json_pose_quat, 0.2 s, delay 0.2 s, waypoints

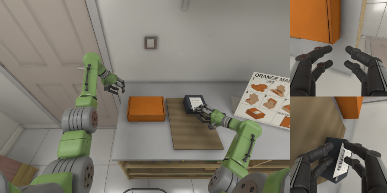R 550 -330 936, 70 55 -45, 35 29 89, 20, tips 18 -18 146, 18 19 146, -18 19 146, -18 -19 147. L 676 163 1001, 13 -38 -92, 3 93 -38, 27, tips 19 21 147, 18 -21 147, -18 -21 147, -18 21 146. Base. Head 0 48. Camera 113 -1 1569, 67 0 -75, 0 -100 0
{"right": {"position": [0.550, -0.330, 0.936], "rotation": [0.231, 0.368, 0.769, 0.470], "gripper": 0.020, "thumb": [0.018, -0.018, 0.146], "index": [0.018, 0.019, 0.146], "middle": [-0.018, 0.019, 0.146], "ring": [-0.018, -0.019, 0.147]}, "left": {"position": [0.676, 0.163, 1.001], "rotation": [0.067, 0.002, 0.979, -0.192], "gripper": 0.027, "thumb": [0.019, 0.021, 0.147], "index": [0.018, -0.021, 0.147], "middle": [-0.018, -0.021, 0.147], "ring": [-0.018, 0.021, 0.146]}, "base": [0.000, 0.000, 0.000], "head": [-0.002, 0.839]}

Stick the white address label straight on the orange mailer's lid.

{"right": {"gripper": 0.006, "thumb": [0.018, -0.010, 0.146], "index": [0.018, 0.012, 0.146], "middle": [-0.018, 0.013, 0.146], "ring": [-0.018, -0.010, 0.147]}, "left": {"rotation": [0.067, 0.005, 0.978, -0.196], "middle": [-0.018, -0.020, 0.147], "ring": [-0.018, 0.022, 0.146]}, "head": [-0.006, 0.840]}
